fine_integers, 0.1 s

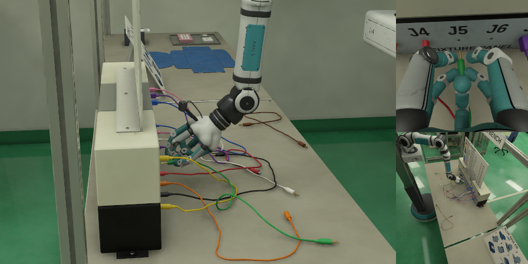R 612 -239 73, 74 -3 -67, -57 -56 -60, 23, tips 0 -24 146, 23 -8 147, 5 11 144, 13 -17 93, -14 -1 144. Base. Camera 733 1273 716, -11 -93 -35, -99 12 0
61223,-23944,7309,-22790,12244,-10295,2268,0,-2444,14641,2341,-753,14697,544,1093,14419,1272,-1718,9336,-1373,-65,14380,0,0,0

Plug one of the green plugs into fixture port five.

61979,-23867,6907,-22802,12203,-10326,795,0,-2498,14642,2276,-754,14714,-467,223,13650,1250,-1734,9368,-208,529,13615,-6,-20,0
